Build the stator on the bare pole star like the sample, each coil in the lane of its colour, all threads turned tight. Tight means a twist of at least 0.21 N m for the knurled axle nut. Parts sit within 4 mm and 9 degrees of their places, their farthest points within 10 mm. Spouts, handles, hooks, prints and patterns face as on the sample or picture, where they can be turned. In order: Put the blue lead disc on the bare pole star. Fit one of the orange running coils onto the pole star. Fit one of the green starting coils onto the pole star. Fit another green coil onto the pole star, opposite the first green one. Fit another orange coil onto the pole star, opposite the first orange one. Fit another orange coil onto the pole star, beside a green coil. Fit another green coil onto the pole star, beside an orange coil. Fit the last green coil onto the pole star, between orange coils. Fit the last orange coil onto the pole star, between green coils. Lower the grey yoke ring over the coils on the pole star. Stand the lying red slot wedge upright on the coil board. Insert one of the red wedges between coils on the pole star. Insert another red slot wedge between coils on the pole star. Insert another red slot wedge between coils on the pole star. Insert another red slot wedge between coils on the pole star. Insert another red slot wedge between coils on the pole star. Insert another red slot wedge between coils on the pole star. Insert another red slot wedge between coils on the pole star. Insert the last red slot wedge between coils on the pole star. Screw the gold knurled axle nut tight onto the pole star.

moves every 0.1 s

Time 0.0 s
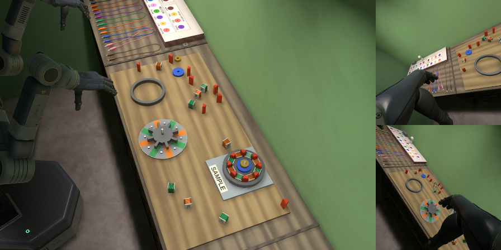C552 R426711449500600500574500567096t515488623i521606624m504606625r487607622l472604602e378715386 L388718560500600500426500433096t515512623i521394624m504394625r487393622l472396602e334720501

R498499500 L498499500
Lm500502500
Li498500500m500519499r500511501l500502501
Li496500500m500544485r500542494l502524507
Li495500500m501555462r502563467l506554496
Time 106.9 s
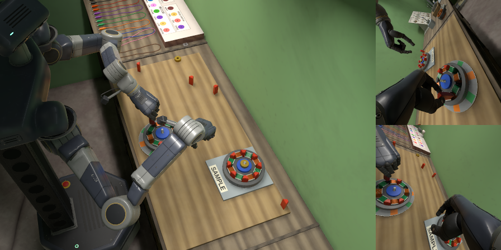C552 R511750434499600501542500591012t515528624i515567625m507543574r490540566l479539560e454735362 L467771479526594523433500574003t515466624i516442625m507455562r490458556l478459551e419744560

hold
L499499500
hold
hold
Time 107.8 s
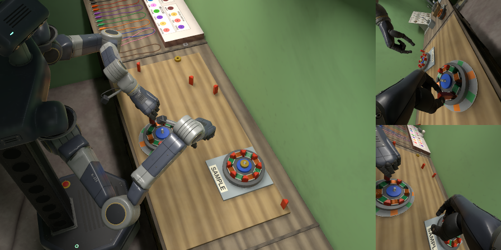C552 R511750434499600501542500591012t515528624i515567625m507543574r490540566l479539560e454735362 L467771479526594523433501574003t515466624i516442625m507455562r490458556l478459551e419744561

L500501500501496500500
L500503500501494499500
L500504500501496499500
L499504500
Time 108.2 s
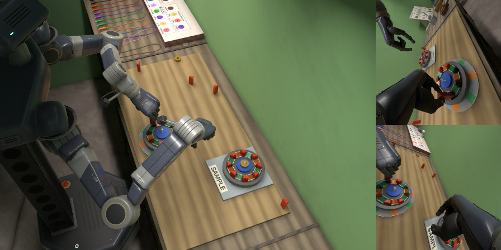C552 R511750434499600501542500591012t515528624i515567625m507543574r490540566l479539560e454735362 L467772479525593525429500570003t515466624i516442625m507455562r490458556l478459551e420744559

L499505500
L499508501
L499511501
L499514500e496504501
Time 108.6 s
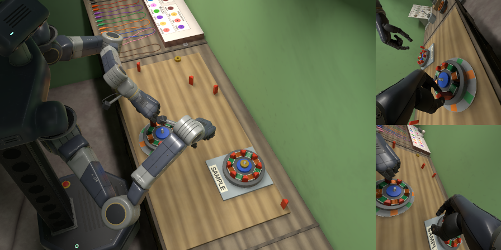C552 R511750434499600501542500591012t515528624i515567625m507543574r490540566l479539560e454735362 L468776479525593526429500570003t515466624i516442625m507455562r490458556l478459551e419746559

L499514500
L498512501
L498509501t503487496
L499505500
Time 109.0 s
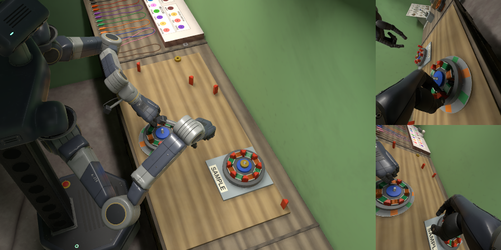C552 R511750434499600501542500591012t515528624i515567625m507543574r490540566l479539560e454735362 L467781479525593526429500570003t515466624i516442625m507455562r490458556l478459551e417749559

L500502500
hold
L499501501
hold
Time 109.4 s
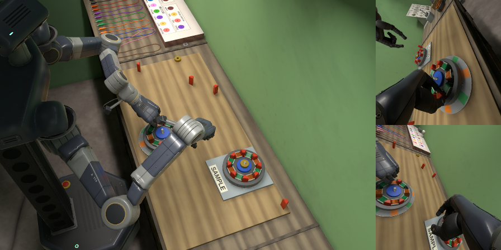C552 R511750434500600501542500591012t515528624i515567625m507543574r490540566l479539560e454735362 L467782479525593525429500570003t516466624i516443625m507455562r490458556l478459551e417749559

L499500501t501490497i501508498
L499496502500503501500t500497499i500503499
L499492502499506502500t500501500i500499500
L499493501t500502500i500499499
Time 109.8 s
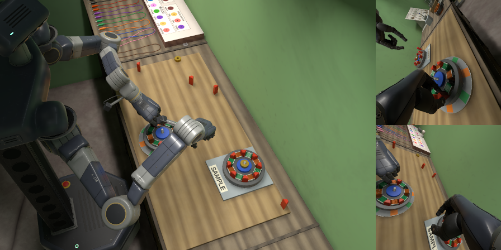C552 R511750434499600501542500591012t515528624i515567625m507543574r490540566l479539560e454735362 L468780480525594524432499573004t516467624i516441625m507455562r490458556l478459551e417747561

L498497500t500503500i500497500
Lt500504500i500496500
Lt500504500i500494500m500501505r500500503l500500503
Li499496500m500501504r500501504l500501503
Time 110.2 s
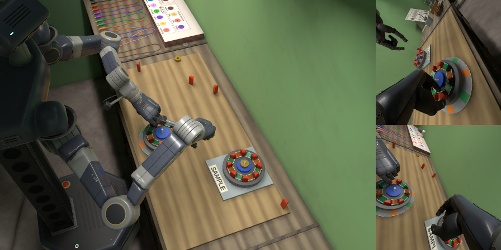C552 R511750434500600501542500591012t515528624i515567625m507543574r490540566l479539560e454735362 L467779479525594523432499574011t516472624i516436625m507456565r490458558l478459552e417747561

Lt499501500i499497500m500501507r500500505l501502506
Lt499498500m499500508r500502506l501503505
Lt499494500i500504500r500501506l501501505
L499500501i500504500r500501504
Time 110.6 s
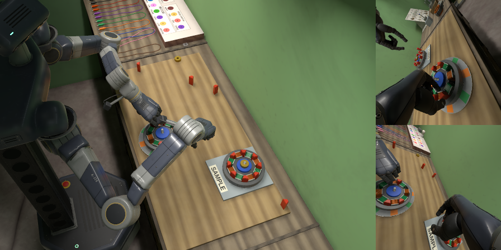C552 R511750434499600501542500591012t515528624i515567625m507543574r490540566l479539560e454735362 L467779479525594523432499574008t515469624i515436625m506457573r490460565l479461559e417747561

Lt500495500i500504500m500500502
Lt500496500i500505500
L498500500t500496500
Lt500496500i500505500
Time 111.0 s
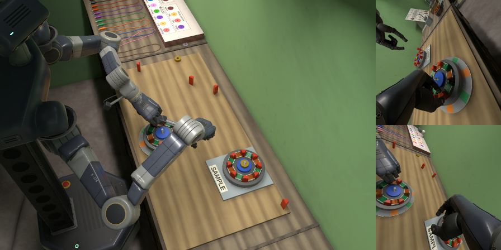C552 R511750434499600501542500591012t515528624i515567625m507543574r490540566l479539560e454735362 L467780480525594523432500574002t515465625i515440626m506457574r490460566l479461559e417747561

Lt500499499i500502499
L499500501t501493497i501507497m500500498r500500499l500500499
L499502501t502487495i502513495m500500497r500500497l500500497
L499504501t502484495i502514495
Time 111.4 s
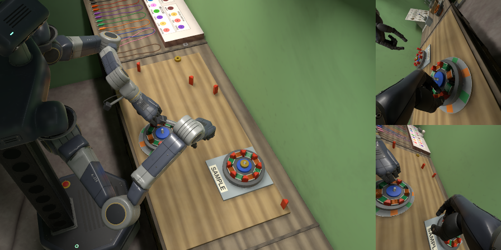C552 R511750434499600501542500591012t515528624i515567625m507543574r490540566l479539560e454735362 L467780480525594523432500574000t514463624i516442625m506457572r490460564l479461558e416747561

L499505500m500500497r500500497l501500497
L498506500m500500497r500500497l501499498
L498507501m500500497l501499498
Lt504486495m500500497r500500497l500500498
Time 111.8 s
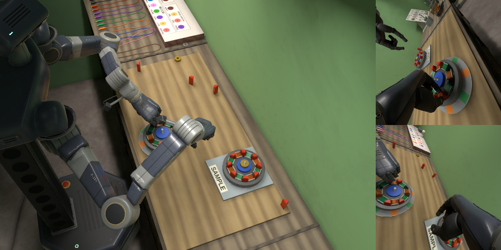C552 R510750434500600501542500591012t515528624i515567625m507543574r490540566l479539560e454735362 L467780479526594523432501574000t513463624i516442625m506456569r490460560l479460554e416748561

hold
Lt505486495m500500497r500499497l500500498
Lr500500498
Lt502493498i501506498m500500499r500500499
L498506501t499500500i500499500m500500502r500501501l500500501
Lt500502500i500498500m500500502
L499505501t501503500i500498500
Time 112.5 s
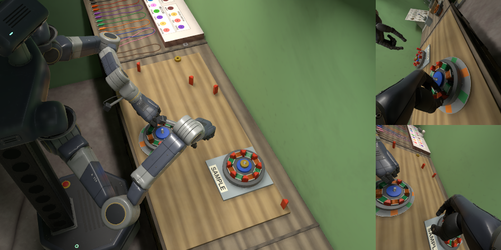C552 R511750434500600501542500591012t515528624i515567625m507543574r490540566l479539560e454735362 L467781479525594523433500574002t512465624i516439625m506456567r490460559l479460553e416748561

L500500501t501503500i500498500
L499498501t501506500i499494500m500500502r500500502l500500502
L500491502t502506500i499493500m500501503l501501503
L501482504m500501504r500499504l501502503
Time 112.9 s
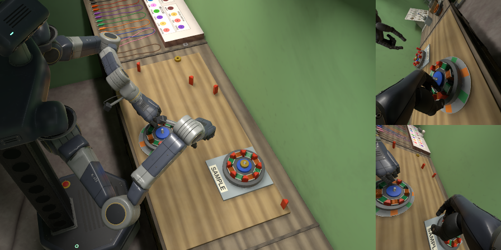C552 R511750434499600501542500591012t515528624i515567625m507543574r490540566l479539560e454735362 L468780480525594523432499574011t513471624i515435625m506456570r490460561l479460555e416748561

L509481518499492501500i500499500r500499504l501501503e501489507
L522486537497479502500m500500502l500500502e495493510
L529492549495469503500m500499502r500500502e491499509
L529497551494465503500t501500501r500500502l500500501e493502504
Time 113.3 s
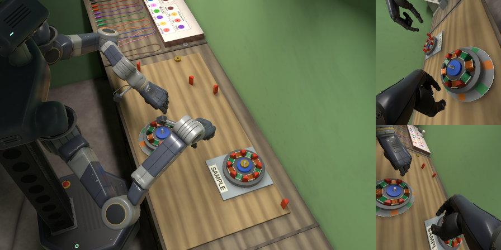C552 R511750434500600501542500591012t515528624i515567625m507543574r490540566l479539560e454735362 L476774494515596525415500552013t514473624i515433625m506457573r491460565l479461558e415745564

L528500548493463503500l500500501e497504500
L526500546493462502500e500504498
L525500544493462500500e503502496
L525500544494462499500e505501495
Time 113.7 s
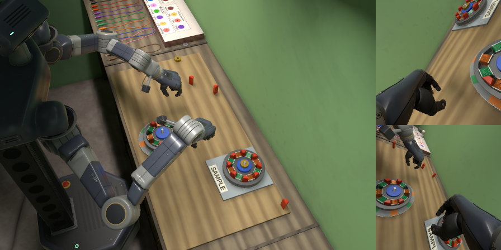C552 R511750434499600501542500591012t515528624i515567625m507543574r490540566l479539560e454735362 L487774514499599517400500497013t515473625i515433625m506456574r491460566l479461559e414746564

L524500545494462498500e506500494
L524500546494463497500e508499493
L526501548494464496500e509497493
L527501551495465495500e511494493
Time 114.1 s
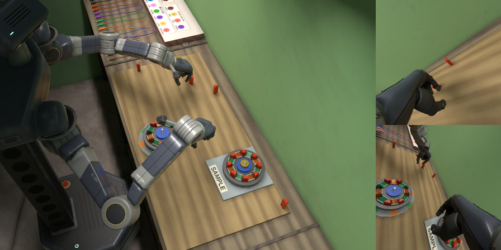C552 R511750434500600501542500591012t515528624i515567625m507543574r490540566l479539560e454735362 L499775535496600505418499442013t515473625i515433625m506456574r491460566l479461559e417746561

L523501544497471496500e510493494
L516501531498482497500
L509499518499491498500
hold
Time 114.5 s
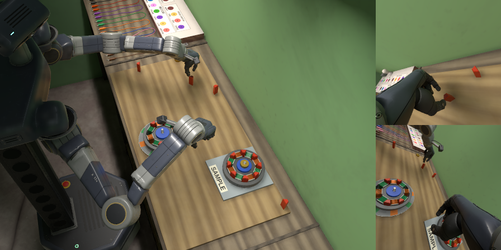C552 R511750435499600501542500591012t515528624i515567625m507543574r490540566l479539560e454735362 L507775549499600500440499420013t515473625i515433625m506456574r491460566l479461559e421743559

hold
L499500500501500499500
hold
hold
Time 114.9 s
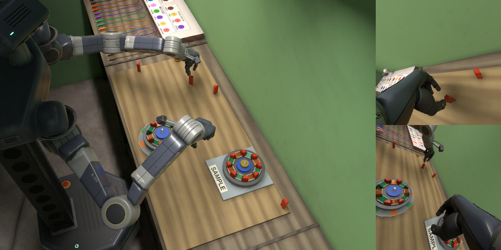C552 R511750434500600501542500591012t515528624i515567625m507543574r490540566l479539560e454735362 L507775550500600501441500420013t515473625i515433625m506456574r491460566l479461559e421743559

L499502500
L499505500
L499511500
L499517499499501500500
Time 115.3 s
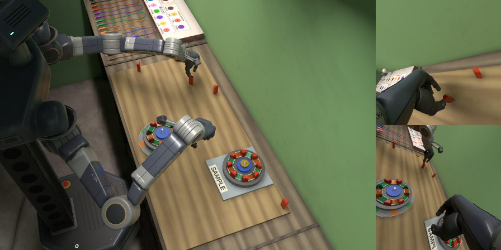C552 R511750434500600501542500591012t515528624i515567625m507543574r490540566l479539560e454735362 L507778550500600501440500420013t515473625i515433625m506456574r491460566l479461559e420745559

L499516499
L499512500
L498506500
L498502500
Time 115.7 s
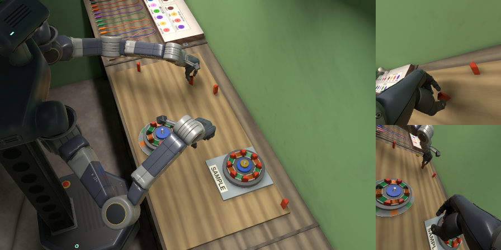C552 R511750434499600501542500591012t515528624i515567625m507543574r490540566l479539560e454735362 L507784549500600500440500420013t515473625i515433625m506456574r491460566l479461559e419747558

hold
hold
Lt500494500i500503501
L499500501
Lt500494499i500504500
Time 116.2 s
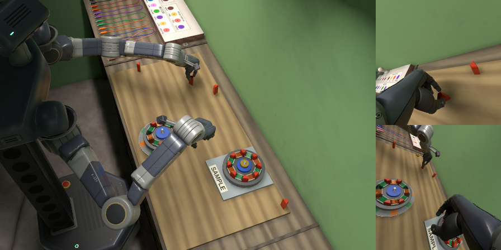C552 R511750434499600501542500591012t515528624i515567625m507543574r490540566l479539560e454735362 L507784549500600500440500420007t515468625i515436626m506456574r491460566l479461559e419748558

Lt500494500i500506500
Li501506500
Lt500496500i501506500
Lt500497498i500504498
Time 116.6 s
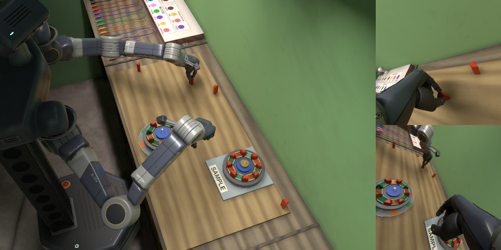C552 R511750434500600501542500591012t515528624i515567625m507543574r490540566l479539560e454735362 L507784549500600500440500420003t515465625i516440626m506456574r491460566l479461559e419748558

Lt501491497i501508497m500500498r500500498l500499498
Lt501486495i502513495m500500497r500500497l501500497
L499499500i502512496m500500497l501499497
L498495499i502513496m500500497r499500497l501499497
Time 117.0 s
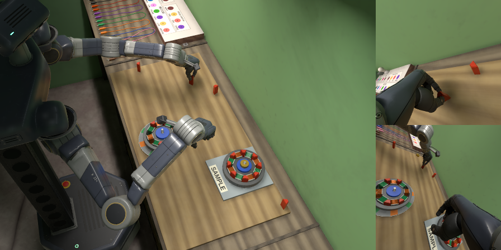C552 R511750434499600501542500591012t515528624i515567625m507543574r490540566l479539560e454735362 L507784549500600500440500420001t515464624i516440625m506456571r491460563l479461557e419748558

L497489497m500500497r499500497
L491481487501503499500m500500497l500500498
L484475473500507500500m500500497r500500497l500500498e500494504
L477474461500512500500e499495504
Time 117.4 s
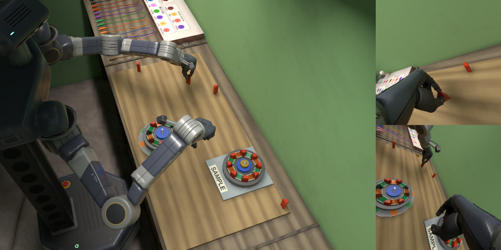C552 R511750435499600501542500591012t515528624i515567625m507543574r490540566l479539560e454735362 L504776543500600500436500423001t515464624i516440626m507456568r490460560l479460554e419746559

L472475454500516500500t502487496m500500497r500499497l500499498e499499502
L470479450500519501500e501501499
L470482449500520501500m500500497r500499498l500499498e503500497
L469485448500521500500e504500495
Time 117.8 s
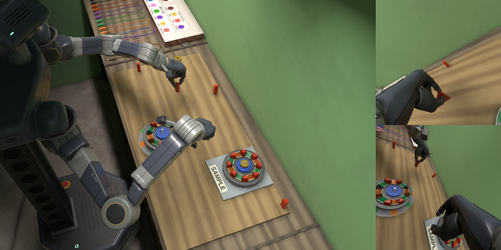C552 R511750434499600501542500591012t515528624i515567625m507543574r490540566l479539560e454735362 L490766518501600501415501447001t515464624i516440626m507456564r490459557l478459551e419746559

L468488447500522500500e507500492
L468491446500522501500m500499499r500499499e510499489
L469494446499522501500
L469498446499521501500
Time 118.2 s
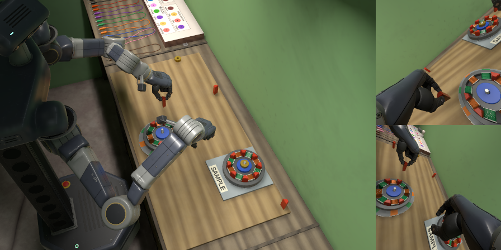C552 R511750434499600501542500591012t515528624i515567625m507543574r490540566l479539560e454735362 L476763494501600501402501478002t515464624i516440626m507455563r490458556l478459551e423746555

L469502446500519501500
L469506448500517500500e513502478
L471511452499515500500e510504479
L481516468499510500500e503508486
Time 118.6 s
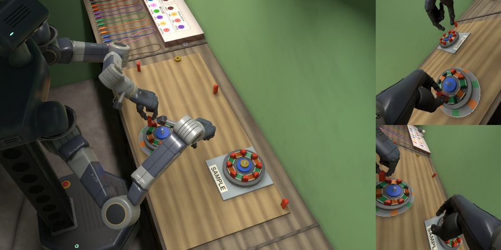C552 R511750434499600501542500591012t515528624i515567625m507543574r490540566l479539560e454735362 L464767472500600501400500503002t515464624i516440626m507455563r490458556l478459551e429747544

L490518486e497509495
L496512497499501500500
hold
hold
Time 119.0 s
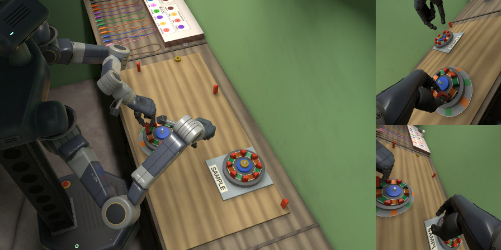C552 R511750435499600501542500591012t515528624i515567625m507543574r490540566l479539560e454735362 L463771470500600500400500505002t515464624i516440626m507455563r490458556l478459551e428750543

hold
L499500500500499499500
L499501501501498498500
L498502501
L498504501
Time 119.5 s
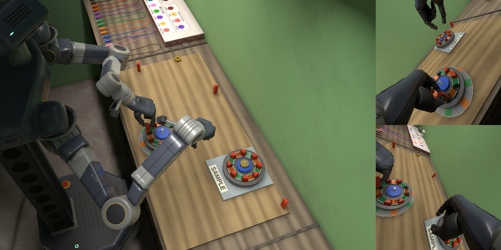C552 R511750434499600501542500591012t515528624i515567625m507543574r490540566l479539560e454735362 L463772470502600501400502503002t515464624i516440626m507455563r490458556l478459551e428750543

L499506501
L499508501
L499511500
L499513500
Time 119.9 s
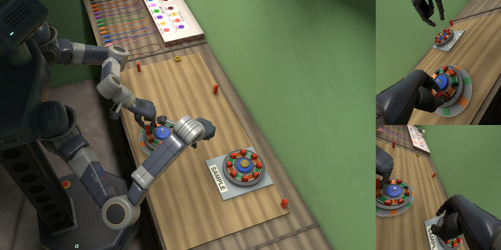C552 R511750434499600501542500591012t515528624i515567625m507543574r490540566l479539560e454735362 L463776470502600501400502503002t515464624i516440626m507455563r490458556l478459551e426752544

L499514501
L499513501
L499509501
L499505500
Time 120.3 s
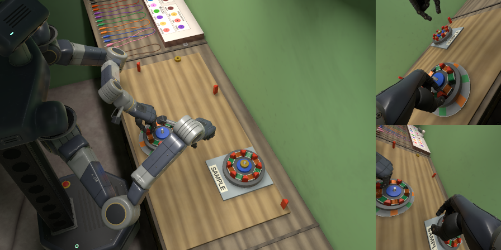C552 R511750434499600501542500591012t515528624i515567625m507543574r490540566l479539560e454735362 L463781470502600501400502503002t515464624i516440626m507455563r490458556l478459551e423755544

hold
hold
hold
hold
Lt501490497i501509497r500499500
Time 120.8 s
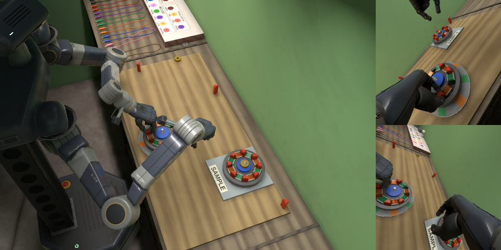C552 R511750434499600501542500591012t515528624i515567625m507543574r490540566l479539560e454735362 L463781470502600501400502503002t515464624i516441626m507455563r490458556l478459551e423755544

L499500501t500497499i500503499
Lt500501500i500499500r500501500
Lt500502500i500498500r500501500
L499499501t500503500i499496500
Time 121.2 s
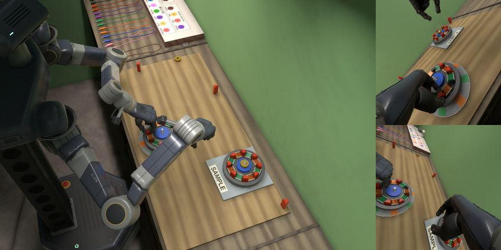C552 R511750434499600501542500591012t515528624i515567625m507543574r490540566l479539560e454735362 L463781470502600501400502503005t515467625i516440625m507455563r490458556l478459551e423755544

L499496501t500503500i499495500
L500488502t500505500i499493500m500502503r500500503l500500503
L504481505i500496500m500501503r500501504l500501503e507488502
L518480517502504500500m500501507r500501507l501502506
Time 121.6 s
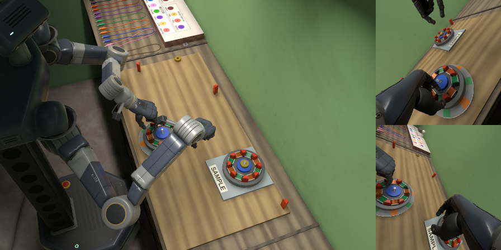C552 R511750434499600501542500591012t515528624i515567625m507543574r490540566l479539560e454735362 L464777471502600501400502503012t515472625i515433625m507456565r490459559l478459553e425753545

L532482530504508500500m500500504l500501504
L539487536504511500500i500501500r500501504l500500503
L541492539505514499500m499500502r500500502l500500502e490485526
L541495539506515499500r500500502e491485524
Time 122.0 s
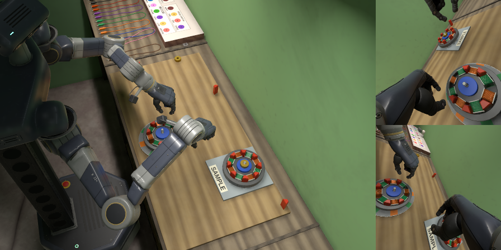C552 R511750435499600501542500591012t515528624i515567625m507543574r490540566l479539560e454735362 L483771488503600509403501523013t515473625i515433626m506456570r490460565l478460558e422746555

L541497539506516498500m500500502e493486518
L541499538507517497500m500500502l500500501e494488514
L541500539507517497500m500500502e497489510
L541501539506517497500m500500502e500490506
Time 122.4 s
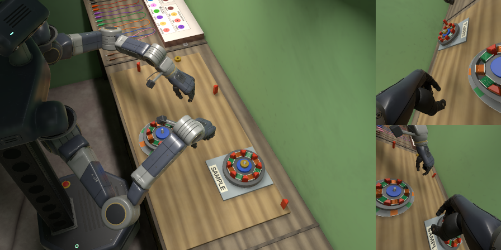C552 R511750434500600501542500591012t515528624i515567625m507543574r490540566l479539560e454735362 L502771506509598517411500547013t515473625i515433626m506457572r490460566l478460559e420740562

L541502539506516496500m500500502
L541504539506516495500
L540506538506516496500
L540506538505514496500
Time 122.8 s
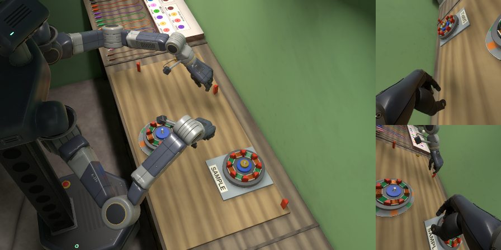C552 R511750435500600501542500591012t515528624i515567625m507543574r490540566l479539560e454735362 L521773523519596522425499566013t515473625i515434626m506457574r490460566l478460559e423737561

L538507536504512496500
L528507528503509497500
L518504518502505498500
L508501509501503498500
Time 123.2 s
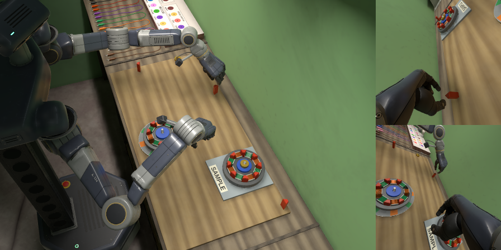C552 R511750435499600501542500591012t515528624i515567625m507543574r490540566l479539560e454735362 L533775534524594523432499574013t515473625i515434626m506457574r490460566l478460559e429734554

L500500502501501499500
hold
hold
hold
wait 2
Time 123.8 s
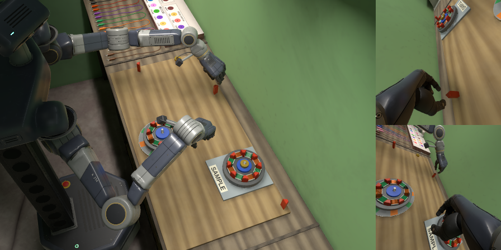C552 R511750434499600501542500591012t515528624i515567625m507543574r490540566l479539560e454735362 L533775535525594523433499574013t515473625i515434626m506457574r490460566l478460559e429734554

hold
hold
L498503500
L498508500
L498514500e500504498
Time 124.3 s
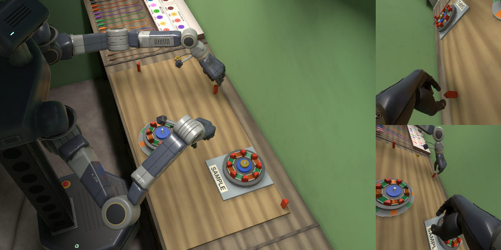C552 R511750434499600501542500591012t515528624i515567625m507543574r490540566l479539560e454735362 L533778534525594523433499574013t515473625i515434626m506457574r490460566l478460559e429735554

L499517500e500505497
L499514500499501499500e500505497
L499509500e500504497
L498504501500500500500
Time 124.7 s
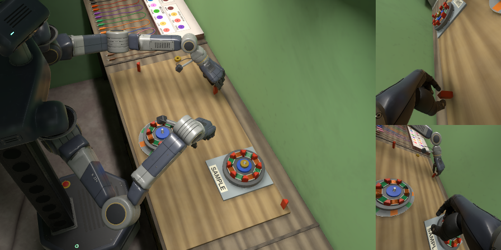C552 R511750434499600501542500591012t515528624i515567625m507543574r490540566l479539560e454735362 L533784534526594522434500575013t515473625i515434626m506457574r490460566l478460559e428737553

hold
hold
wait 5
L499499501t500494500i500505500
L499500501500501500500
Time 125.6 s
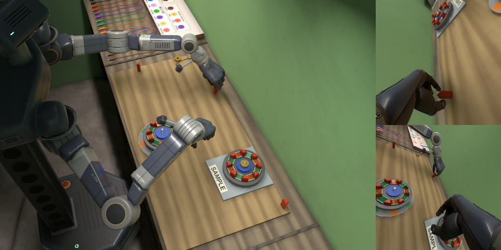C552 R511750434499600501542500591012t515528624i515567625m507543574r490540566l479539560e454735362 L533784534525594523434500575011t515472625i515435626m506457574r490460566l478460559e428737553

Lt500494500i500506500
Lt500495500i501506500
Lt500495500i501506500
Lt500497499i500503499
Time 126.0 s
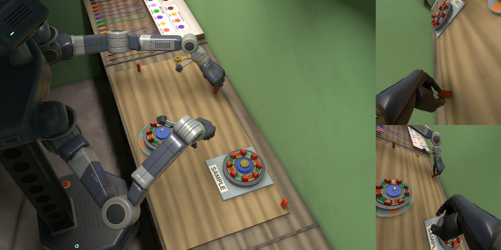C552 R511750434499600501542500591012t515528624i515567625m507543574r490540566l479539560e454735362 L534784534526594523434500575003t515466625i516440626m506457574r490460566l478460559e429737553

Lt501492497i501507497m500500499r500500499l501500499
Lt501488495i502512495m500500497r500500497l501500497
Lt501487495i502513495
Lt501487496m500500497r500500497
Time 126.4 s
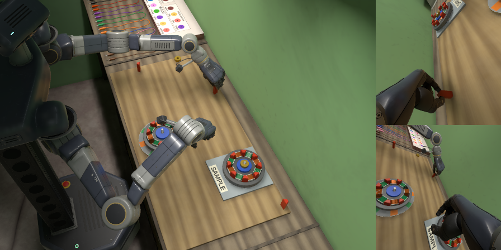C552 R511750434499600501542500591012t515528624i515567625m507543574r490540566l479539560e454735362 L534784534525594523434500575002t515465624i516441625m506457572r490460564l479460557e429737553

L498495500i502512496m500500497r500500497l500500498
L497490498m500500497l500499498
L490484487500497500500m500500497r499500497l500499498
L482480474500493500500
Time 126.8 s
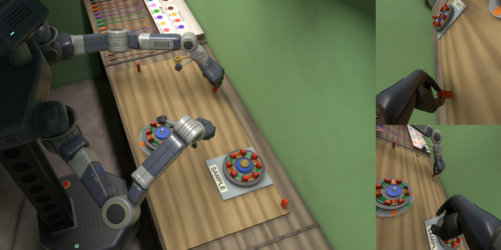C552 R511750434499600501542500591012t515528624i515567625m507543574r490540566l479539560e454735362 L532780532525594523433500574001t515465624i516441625m507456568r490460560l479460554e428736555

L474480461500488500500m500500497r500499497l500499498
L469483453500484500500
L468487450499482500500m500500497r500499498l500499498
L468488449499480500500
